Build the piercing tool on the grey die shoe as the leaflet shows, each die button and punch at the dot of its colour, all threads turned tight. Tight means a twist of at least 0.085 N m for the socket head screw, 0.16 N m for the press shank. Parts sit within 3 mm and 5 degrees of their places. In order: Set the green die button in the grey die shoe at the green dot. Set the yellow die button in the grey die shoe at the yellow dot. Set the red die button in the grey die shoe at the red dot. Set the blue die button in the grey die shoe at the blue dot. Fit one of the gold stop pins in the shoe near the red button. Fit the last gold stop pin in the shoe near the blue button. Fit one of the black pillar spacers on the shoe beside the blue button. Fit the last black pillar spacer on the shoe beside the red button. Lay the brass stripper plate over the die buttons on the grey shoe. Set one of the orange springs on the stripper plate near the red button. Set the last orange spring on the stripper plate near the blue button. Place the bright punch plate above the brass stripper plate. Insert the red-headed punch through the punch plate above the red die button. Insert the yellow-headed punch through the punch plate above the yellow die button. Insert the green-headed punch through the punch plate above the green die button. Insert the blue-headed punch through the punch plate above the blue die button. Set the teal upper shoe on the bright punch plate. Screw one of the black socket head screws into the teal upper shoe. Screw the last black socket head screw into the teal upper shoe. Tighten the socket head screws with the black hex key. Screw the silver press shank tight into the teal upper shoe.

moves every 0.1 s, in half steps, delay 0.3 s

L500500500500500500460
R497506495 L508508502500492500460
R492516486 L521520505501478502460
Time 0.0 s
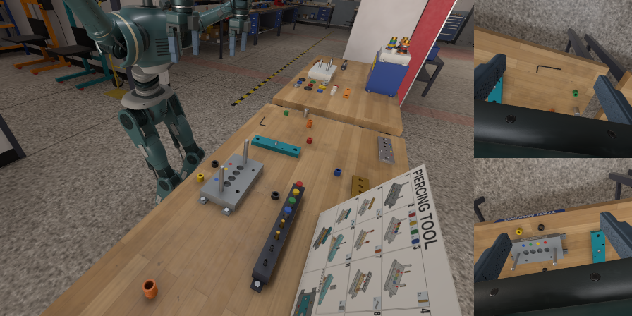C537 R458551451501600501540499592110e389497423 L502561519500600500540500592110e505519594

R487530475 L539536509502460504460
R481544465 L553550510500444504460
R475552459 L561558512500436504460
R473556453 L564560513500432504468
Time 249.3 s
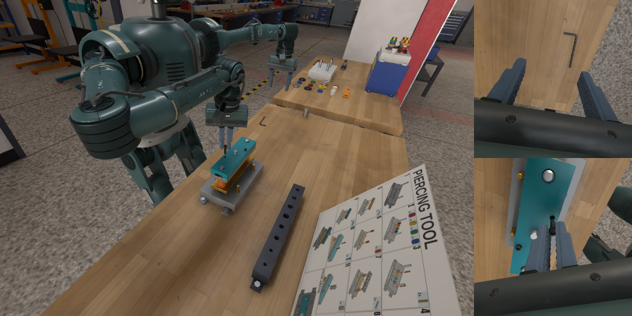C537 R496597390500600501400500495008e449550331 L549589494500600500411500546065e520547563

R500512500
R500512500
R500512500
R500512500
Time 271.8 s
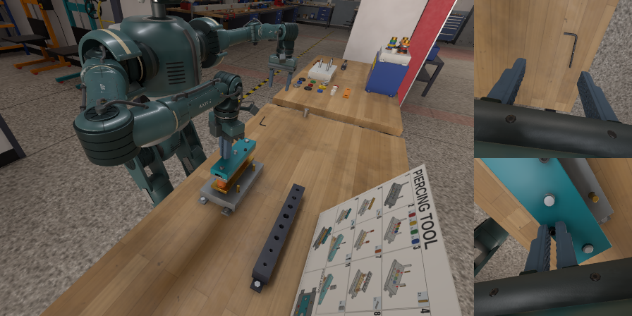C537 R496605390501600499564499423008e449554331 L549589494500600500411500546065e520546563

R498500501500544500500
R498500501500588500500e499494498
R498500501500604500500
R498500501500604500500
R498500501502606499500
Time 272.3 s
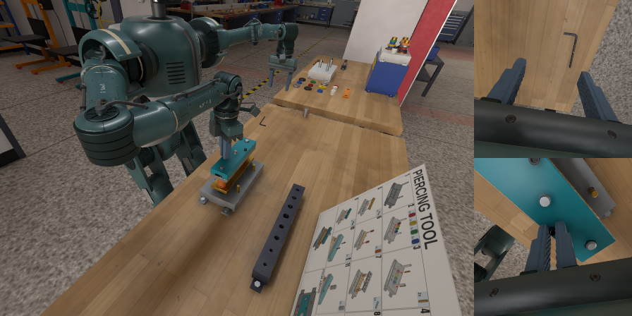C537 R496605390501600499545498411008e449554331 L549589494500600500411500546065e520546563

R500500500502606499500
R500500500500606500500
R500500500501604502500e504496503
R500500500500604500500
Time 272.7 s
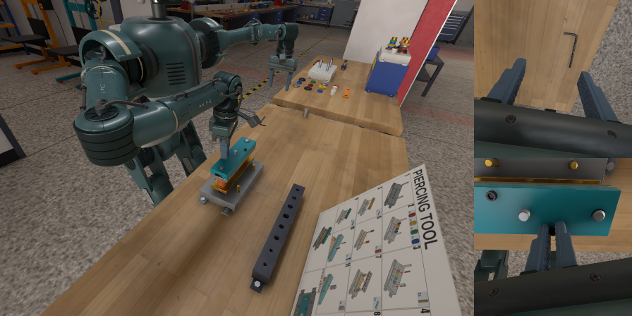C537 R496605390502600499469500405008e449554331 L549589494500600500411500546065e520547563

R498500501500604500500
R498500501500606500500
R498500501502604499500
R498498501502604499500e496496497
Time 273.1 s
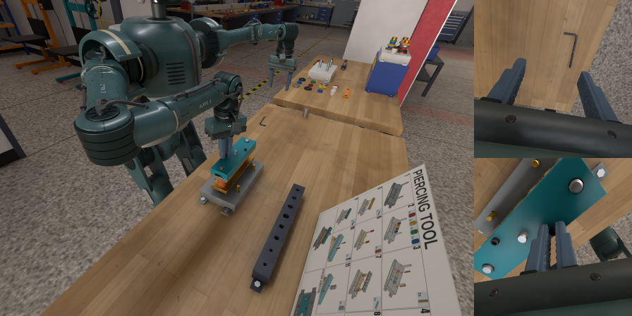C537 R496605390501600499411501455008e449554331 L549589494500600500411500546065e520547563

R498498501500604500500
R498498501500606500500
R498498501500606500500
R498498501502606499500
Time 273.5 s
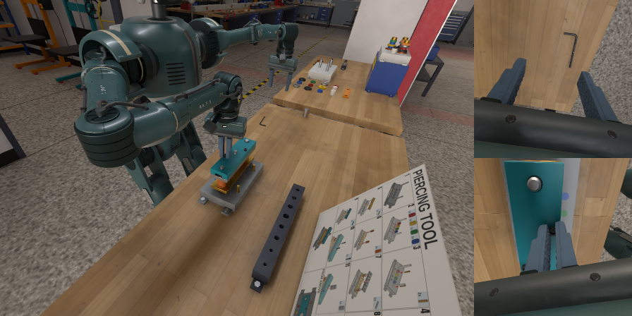C537 R496605390502600499405502531008e449555331 L549589494500600500411500546065e520547563

R498498501502604499500
R498498501503606501500e501496502
R498498501501604502500
R498498501500604500500
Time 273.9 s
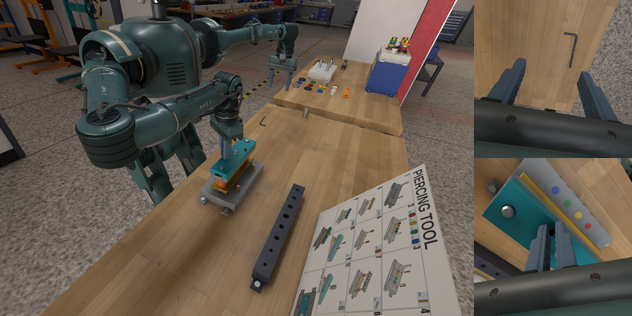C537 R496605390502600499455502589008e449555331 L549589494500600500411500546065e520547563

R498498501500606500500
R498498501502606499500
R498498501502604499500
R498498501500606500500
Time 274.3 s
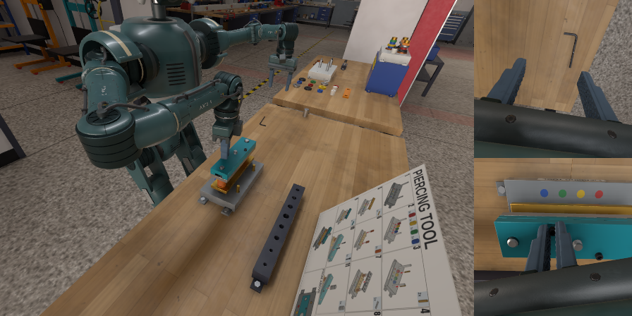C537 R496605390501600499531501595008e449555331 L549589494500600500411500546065e520547563

R498498501500606500500e499498498
R498498501502604499500
R498498501502604499500
R498498501500584500500
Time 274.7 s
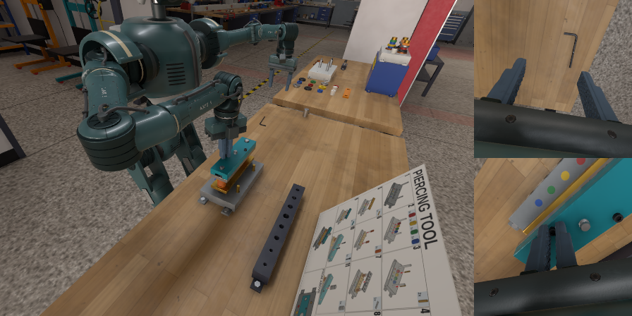C537 R496605390501600499589500545008e449557331 L549589494500600500411500546065e520547563

R499498503500558500500
R499498503500532500500
hold
hold
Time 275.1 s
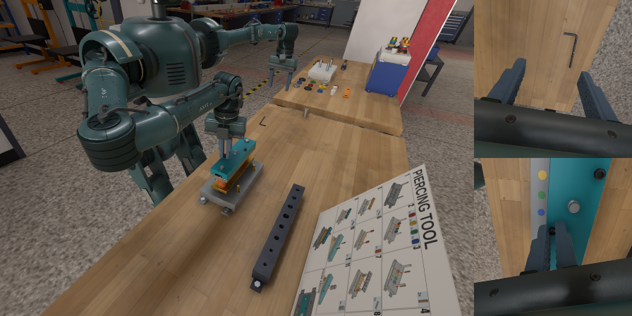C537 R496605390501600499598499480008e449557331 L549589494500600500411500546065e520547563

R498498501500500500510
R498498501500500500508
hold
hold
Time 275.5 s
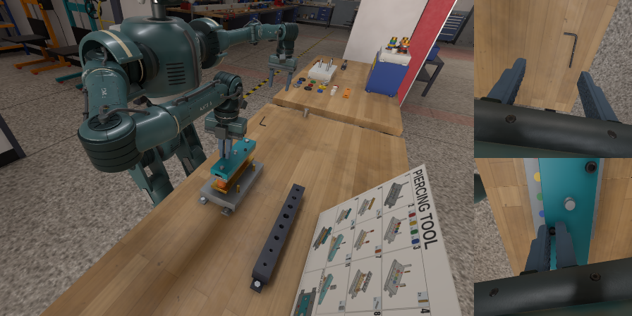C537 R496605390501600499595499470010e449558331 L549589494500600500411500546065e520547563

R500500500500492500500
R500500500500452500500e500494500
R500500500500410500500
R500500500501392502500
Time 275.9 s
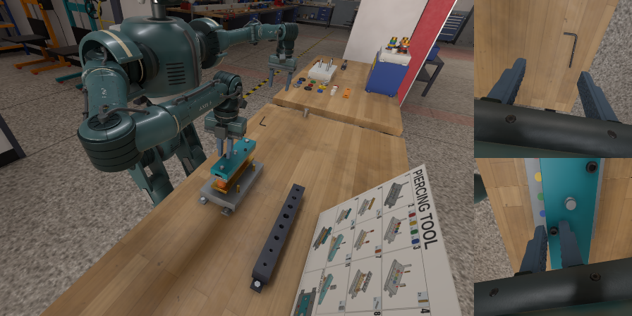C537 R496605390501600499596499471016e449557331 L549589494500600500411500546065e520547563

R500500500501386502500
R500500500500386500500e500494500
R500500500500386500500
R500500500500386500500
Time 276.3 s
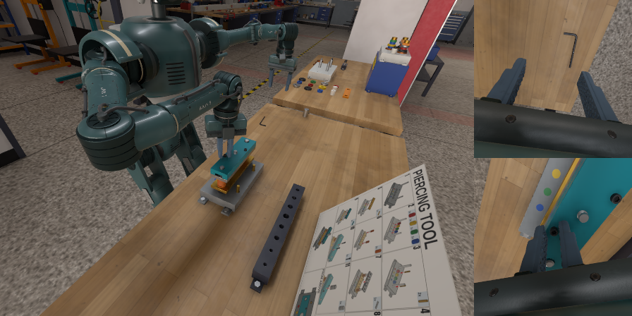C537 R496605390501600499594500534016e449557331 L549589494500600500411500546065e520547563

R502500499498388501500
R502500499498388501500e502492499
R500500500500386500500
R500500500500386500500
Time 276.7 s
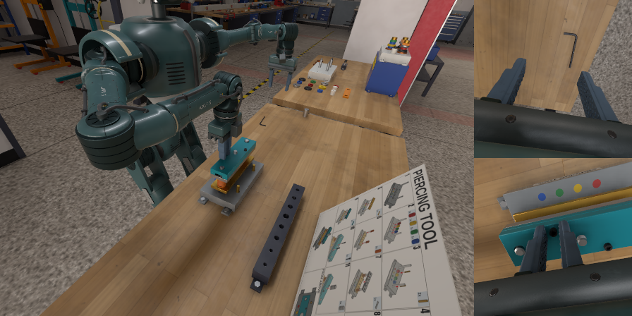C537 R496605390501600499536501593016e449556331 L549589494500600500411500546065e520547563

R500500500498386501500
R500500500498386501500
R500500500501386502500e500494500
R500500500501388502500
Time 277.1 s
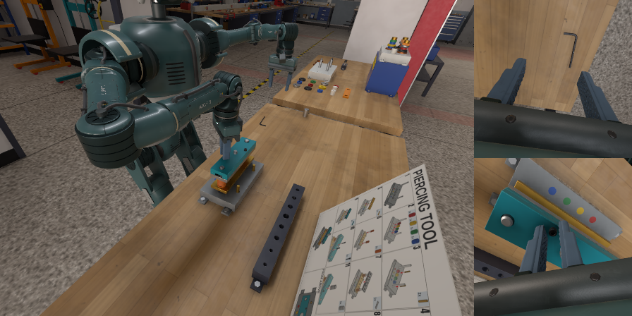C537 R496605390501600499455502589016e449555331 L549589494500600500411500546065e520547563

R500500500500386500500
R500500500500388500500
R500500500498386501500e503494501
R500500500498386501500
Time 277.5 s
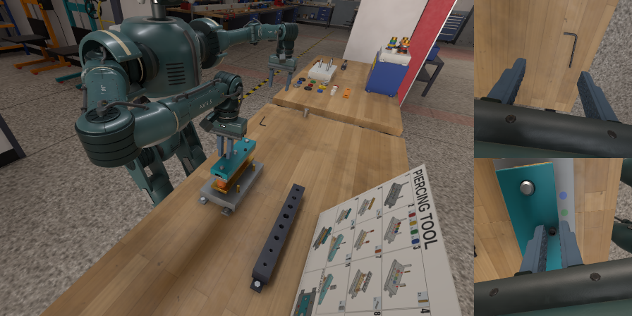C537 R496605390501600499403501525016e449555331 L549589494500600500411500546065e520547563

R500498500500386500500
R500500500500388500500
R500500500500386500500e496494497
R500500500500388500500
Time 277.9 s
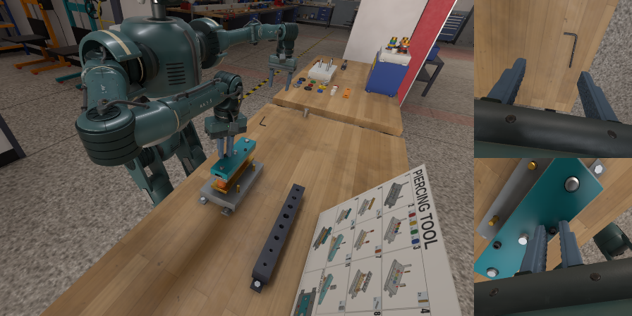C537 R496605390501600498423500436016e449554331 L549589494500600500411500546065e520547563

R500500500500388500500
R500502500500386500500
R500500500500390500500
R500500500498408501500
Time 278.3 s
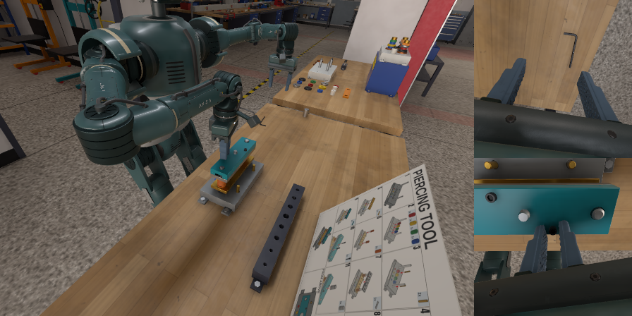C537 R496605390501600499486499401016e449553331 L549589494500600500411500546065e520546563

R500500500498434501484
R500500500500464500500
hold
hold
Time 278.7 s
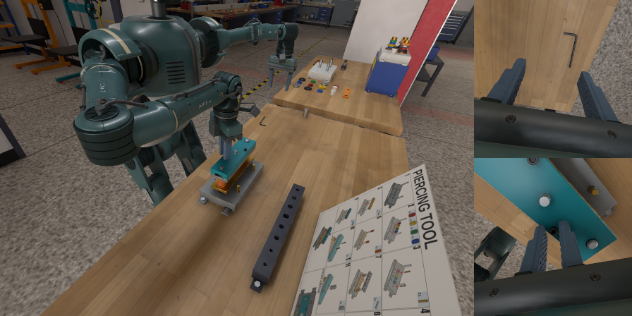C537 R496605390501600499556498417015e449554331 L549589494500600500411500546065e520546563

hold
hold
R499500503500544500500e502492499
R499500503502588499500
R501500502502604499500
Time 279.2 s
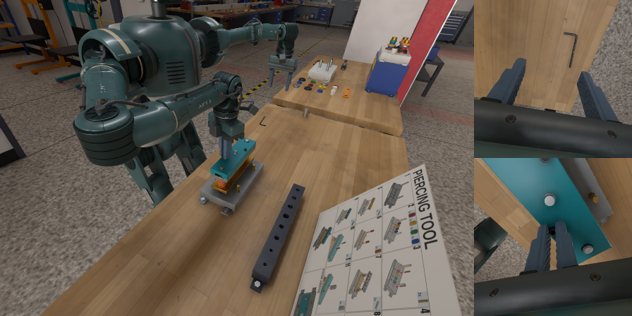C537 R496605390502600499564498423009e449554331 L549589494500600500411500546065e520546563

R501498502502606499500
R500498500502606499500
R500498500502606499500
R500498500502606499500e501496502
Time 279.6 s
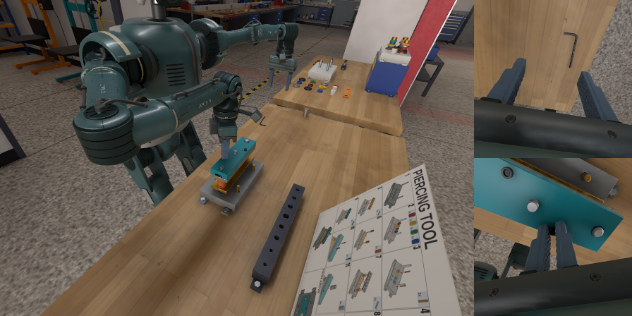C537 R496605390502600498498499400009e449554331 L549589494500600500411500546065e520547563

R500498500502604499500
R500498500502606499500
R500498500502606499500
R500498500502606499500
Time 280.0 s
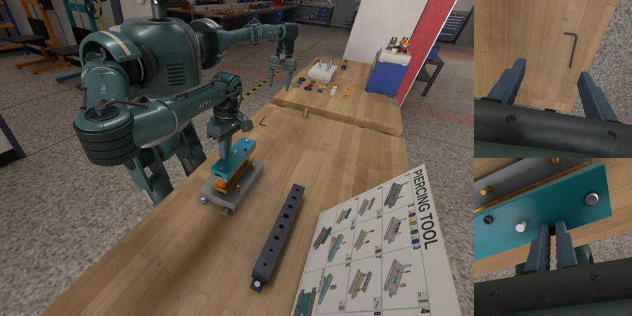C537 R496605390502600499436500423009e449554331 L549589494500600500411500546065e520547563

R500498500500604500500
R500498500500606500500e499500498
R500498500502604499500
R500498500502606499500
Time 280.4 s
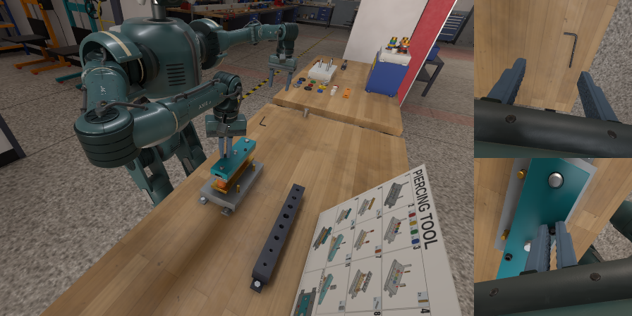C537 R496605390502600499400502492008e449555331 L549589494500600500411500546065e520547563

R498498501500604500500e503498501
R498498501500604500500
R498498501502604499500
R498498501502606499500
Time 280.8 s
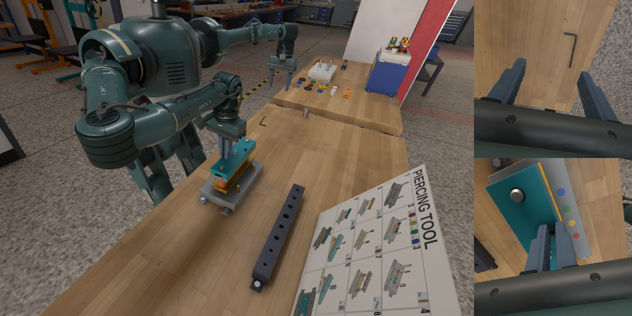C537 R496605390502600499424502565008e449556331 L549589494500600500411500546065e520546563

R498498501502604499500e500498500
R498498501502604499500
R498498501502606499500
R498498501503606501500
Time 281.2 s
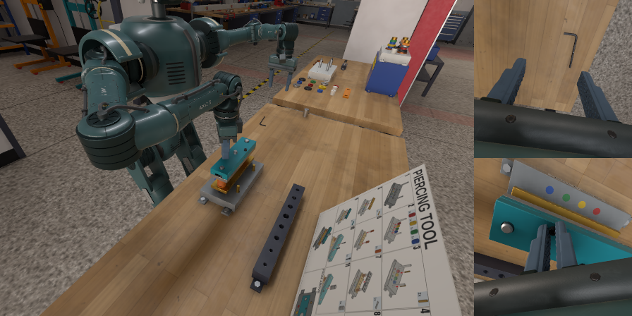C537 R496605390502600498492502600008e449556331 L549589494500600500411500546065e520546563

R498498501503606501500
R498498501502606499500e501498502
R498498501500606500500
R498498501502606499500
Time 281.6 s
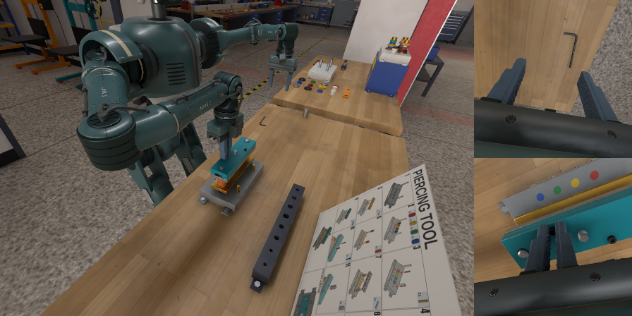C537 R496605390501600499572500569008e449557331 L549589494500600500411500546065e520547563

R498498501502600499500
R498498501502582499500
R499498503500560500500
R499498503500532500500
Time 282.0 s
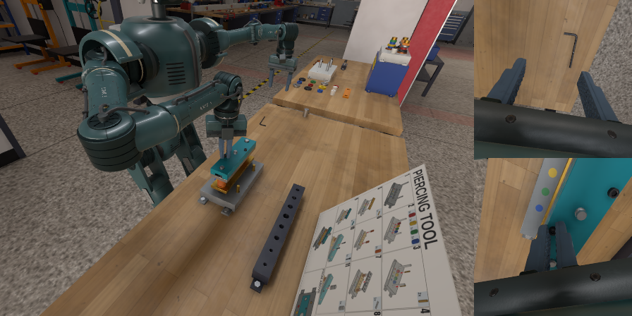C537 R496605390501600499600499508008e449557331 L549589494500600500411500546065e520547563

hold
hold
R499498503500500500510
R499498503500500500507
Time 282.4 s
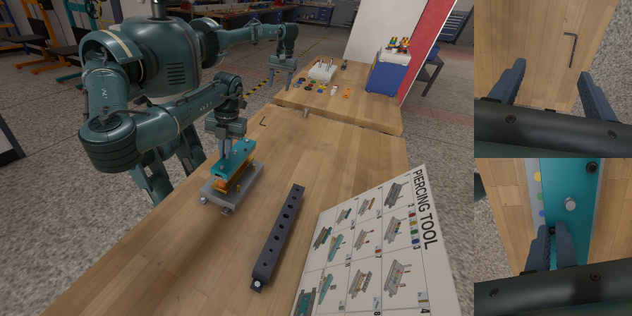C537 R496605390501600498596498471008e449558331 L549589494500600500411500546065e520547563

hold
hold
R501500497502492499500
R500500500500452500500e499492498
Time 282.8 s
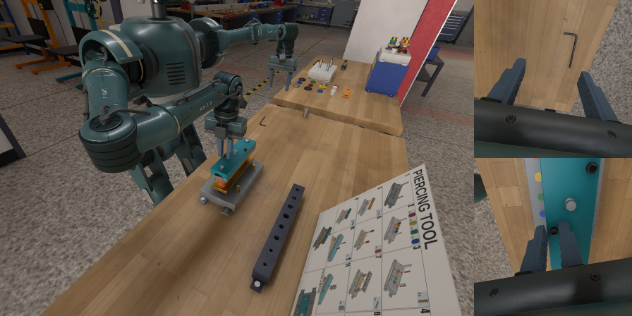C537 R496605390501600498595499470015e449558331 L549589494500600500411500546065e520547563

R500500500500410500500
R500500500499390503500
R500500500499388503500
R500500500500388500500e501496502
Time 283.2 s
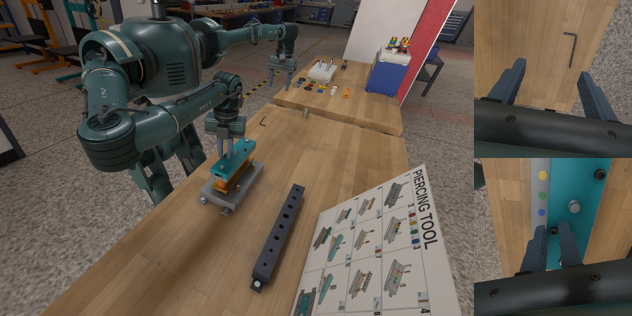C537 R496605390501600499600499505015e449557331 L549589494500600500411500546065e520547563

R500500500500386500500
R499500498500386500500
R500500500499386503500
R500500500499386503500e502494499
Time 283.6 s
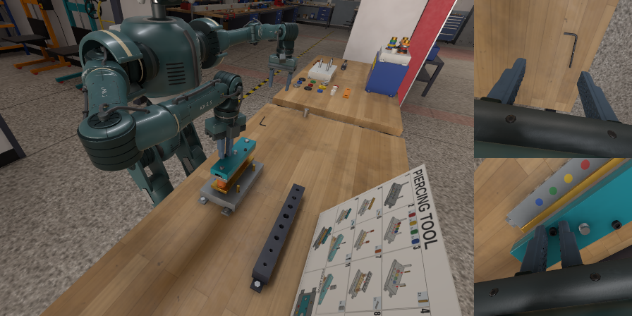C537 R496605390501600499572500570015e449557331 L549589494500600500411500546065e520547563

R500500500500388500500
R500500500500388500500
R500500500500388500500
R500500500498386501500e503490501
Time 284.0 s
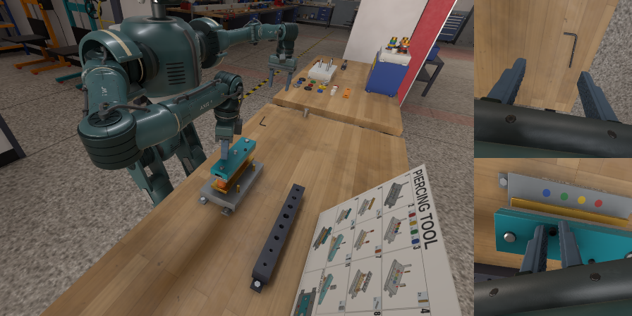C537 R496605390500600499494501600015e449556331 L549589494500600500411500546065e520547563

R500500500498388501500
R500500500499386503500
R500500500501388502500
R500500500500388500500
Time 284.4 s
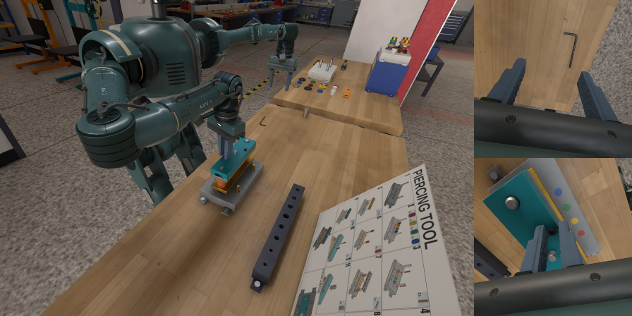C537 R496605390501600498422502562015e449555331 L549589494500600500411500546065e520547563

R500500500500388500500e500492500
R500500500500386500500
R502498499500388500500
R500500500498386501500
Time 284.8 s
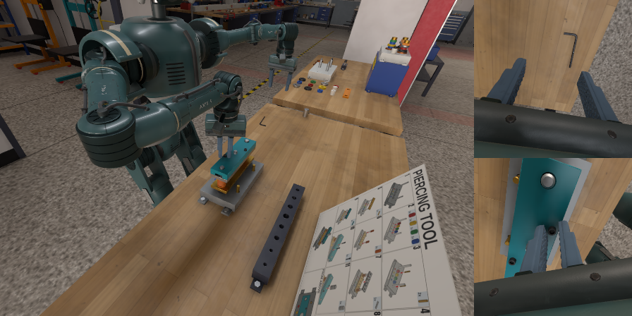C537 R496605390501600498401501483015e449555331 L549589494500600500411500546065e520547563

R500500500498388501500
R500500500499388503500e499496498
R500500500501386502500
R500500500500386500500
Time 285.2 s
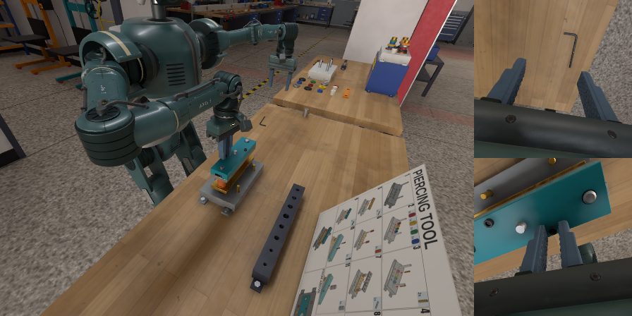C537 R496605390502600498447499415015e449554331 L549589494500600500411500546065e520547563

R500500500500390500500
R500500500500410500500e501494502
R500500500500436500484
R500500500500464500500
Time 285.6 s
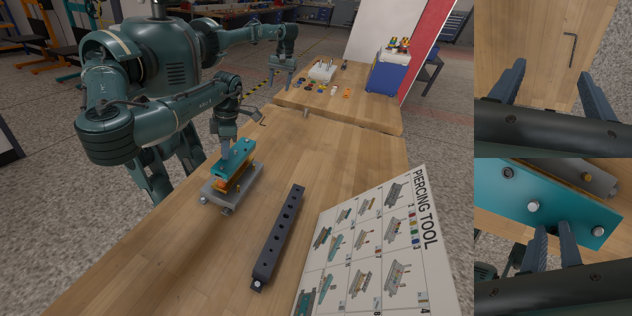C537 R496605390502600498528498404015e449554331 L549589494500600500411500546065e520547563

hold
hold
hold
hold
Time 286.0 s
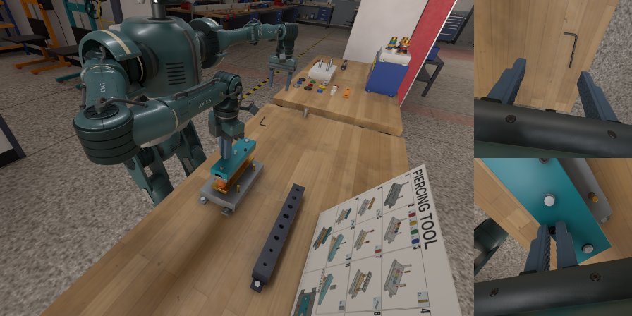C537 R496605390502600499564498423008e449553331 L549589494500600500411500546065e520547563

R498500501500544500500
R498500501500588500500
R498500501502604499500
R498500501502604499500e501496502
R498500501502606499500
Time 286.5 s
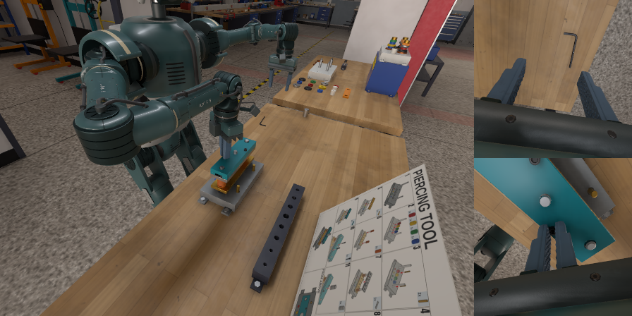C537 R496605390502600498545498411008e449554331 L549589494500600500411500546065e520547563

R498500501503606501500
R498500501503604501500
R498500501502606499500
R500500500500604500500
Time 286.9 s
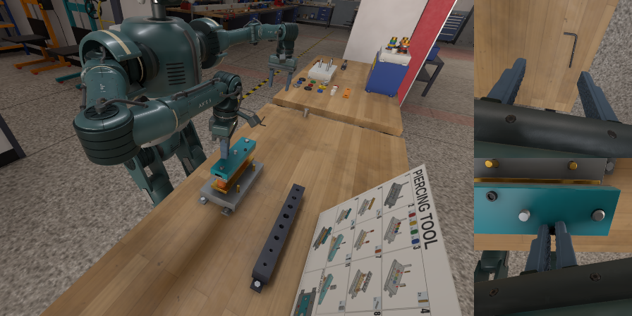C537 R496605390502600499470499405008e449554331 L549589494500600500411500546065e520547563

R500500500500604500500e503498501
R498500501502604499500
R498500501502606499500
R498500501502606499500
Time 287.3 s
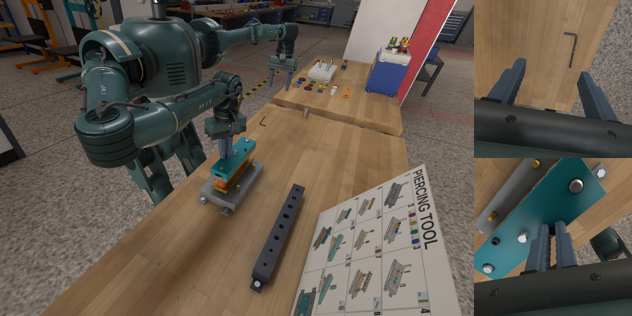C537 R496605390502600499411501454008e449555331 L549589494500600500411500546065e520547563

R498500501502604499500
R498500501502604499500e501498502
R498500501502606499500
R498500501503604501500
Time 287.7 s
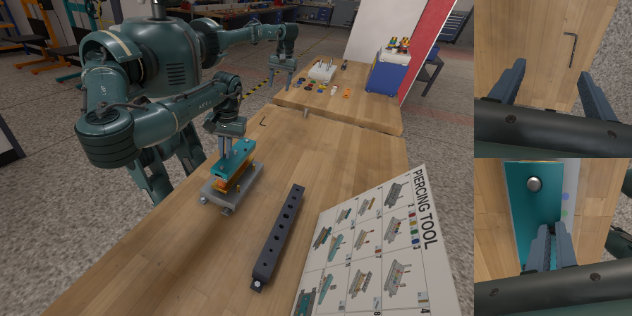C537 R496605390502600499405502531008e449555331 L549589494500600500411500546065e520547563

R498500501503606501500
R498500501500604500500
R498500501500606500500e503498501
R498500501502604499500
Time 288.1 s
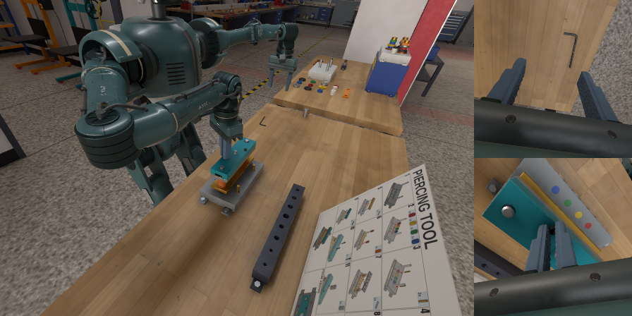C537 R496605390502600499454502589008e449556331 L549589494500600500411500546065e520547563

R498500501502604499500
R498500501502604499500
R498500501502604499500
R498500501502606499500e500496500
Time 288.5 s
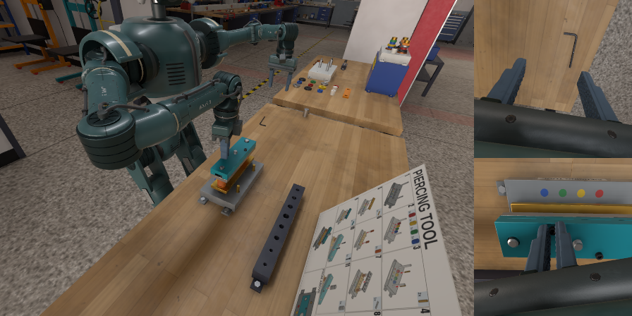C537 R496605390502600498531501595008e449556331 L549589494500600500411500546065e520547563

R498500501502606499500
R498498501502606499500
R498498501502602499500
R498498501502582499500
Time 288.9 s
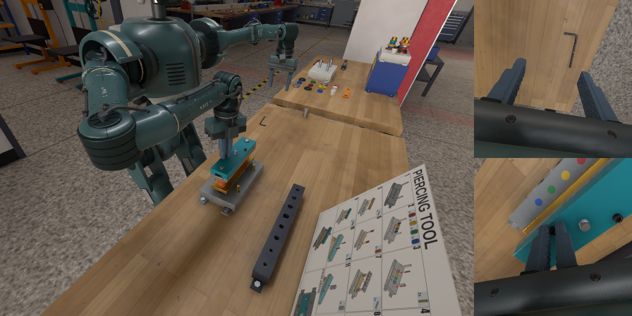C537 R496605390502600498589500546008e449557331 L549589494500600500411500546065e520547563

R500500500500472500500
hold
hold
hold
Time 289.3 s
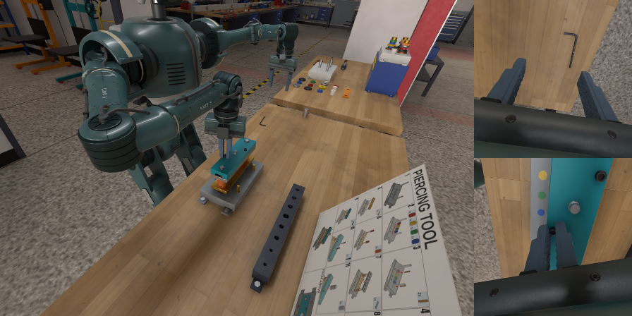C537 R496605390502600499599498489009e449558331 L549589494500600500411500546065e520547563

hold
R500500500500500500510
R500500500500500500508
hold
hold
